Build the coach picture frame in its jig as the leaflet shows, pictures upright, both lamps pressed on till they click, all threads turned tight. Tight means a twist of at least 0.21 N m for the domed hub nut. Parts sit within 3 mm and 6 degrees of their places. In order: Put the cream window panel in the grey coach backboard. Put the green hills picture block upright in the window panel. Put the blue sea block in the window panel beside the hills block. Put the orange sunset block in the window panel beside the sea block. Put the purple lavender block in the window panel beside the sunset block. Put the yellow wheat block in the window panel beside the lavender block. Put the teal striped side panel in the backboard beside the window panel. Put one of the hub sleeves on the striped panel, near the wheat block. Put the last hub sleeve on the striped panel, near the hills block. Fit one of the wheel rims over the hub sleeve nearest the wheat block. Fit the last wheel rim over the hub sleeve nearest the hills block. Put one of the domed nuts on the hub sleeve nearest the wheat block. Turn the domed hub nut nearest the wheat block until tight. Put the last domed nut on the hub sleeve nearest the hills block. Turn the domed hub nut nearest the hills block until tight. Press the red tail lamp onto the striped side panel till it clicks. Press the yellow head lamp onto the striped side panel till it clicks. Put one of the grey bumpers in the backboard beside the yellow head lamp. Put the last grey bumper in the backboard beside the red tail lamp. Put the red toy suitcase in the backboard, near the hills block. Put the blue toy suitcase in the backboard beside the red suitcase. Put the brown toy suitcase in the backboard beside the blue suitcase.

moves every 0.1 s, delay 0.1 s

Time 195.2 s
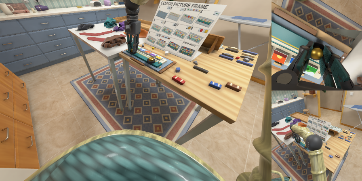C548 R495564405499600500417500556027e554480307

R501502501500499499510
hold
hold
hold
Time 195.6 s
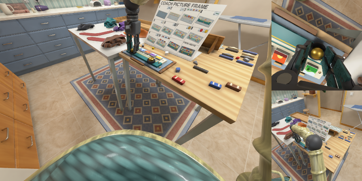C548 R495564405500600500417500556037e554480307

R499501502500498500500
R499501502500480500500
R500502501500458500500e523504504
R501502501500446500500
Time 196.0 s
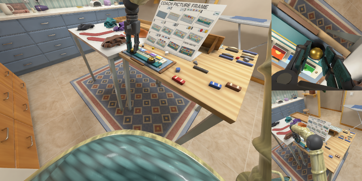C548 R495564405500600500402500518037e559483309

R501502501499443501500
R500501501499442500500e527513508
R501502501500442500500
R501502501500443500500
